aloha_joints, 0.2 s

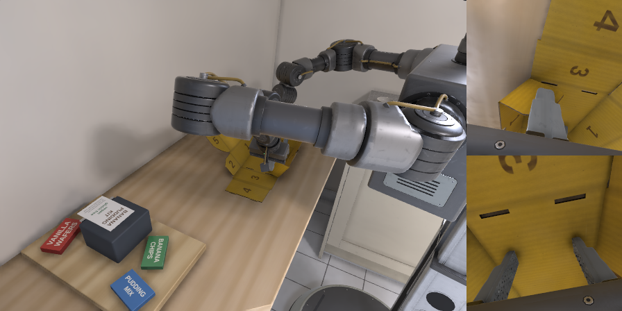R joints 85 20 -100 89 -62 8 53, 523 -63 922, -10 33 -94, -96 -29 0, 70. L joints 96 32 -111 126 -48 -12 103, 433 100 968, 11 -41 -91, 97 25 0, 0. Torso joints 789. Base. Camera 49 785 1517, 52 -66 -55, -77 -63 3
[1.682, 0.563, -1.941, 2.204, -0.838, -0.217, 1.794, 0.00, 1.491, 0.343, -1.743, 1.553, -1.086, 0.143, 0.930, 0.64, 0.789, 0.000, 0.000, 0.000]

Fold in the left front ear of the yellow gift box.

[1.663, 0.482, -1.922, 2.123, -0.841, -0.206, 1.806, 0.00, 1.484, 0.342, -1.748, 1.548, -1.082, 0.137, 0.923, 0.64, 0.789, 0.000, 0.000, 0.000]
